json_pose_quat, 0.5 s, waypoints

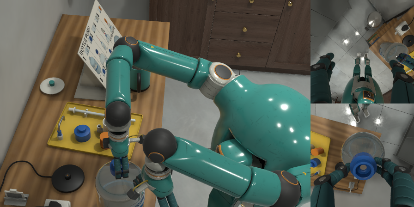R 449 -212 287, 1 0 -100, 43 90 1, 49, tips 0 -32 145, 12 34 146, -12 35 147. L 506 32 443, 0 0 -100, 0 -100 0, 126, tips 0 75 145, 12 -74 147, -12 -74 147. Base. Camera 872 440 1364, -45 -53 -72, -79 62 4
{"right": {"position": [0.449, -0.212, 0.287], "rotation": [0.003, 0.222, 0.975, 0.002], "gripper": 0.049, "thumb": [0.000, -0.032, 0.145], "index": [0.012, 0.034, 0.146], "middle": [-0.012, 0.035, 0.147]}, "left": {"position": [0.506, 0.032, 0.443], "rotation": [0.001, 1.000, 0.000, 0.001], "gripper": 0.126, "thumb": [0.000, 0.075, 0.145], "index": [0.012, -0.074, 0.147], "middle": [-0.012, -0.074, 0.147]}, "base": [0.000, 0.000, 0.000]}

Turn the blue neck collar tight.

{"right": {"position": [0.449, -0.211, 0.287], "rotation": [0.000, 0.620, 0.784, 0.004], "gripper": 0.035, "thumb": [0.000, -0.001, 0.133], "index": [0.012, 0.007, 0.139], "middle": [-0.012, 0.008, 0.139]}, "left": {"position": [0.506, 0.032, 0.442], "rotation": [0.001, 1.000, 0.001, 0.001]}, "base": [-0.001, 0.000, 0.000]}
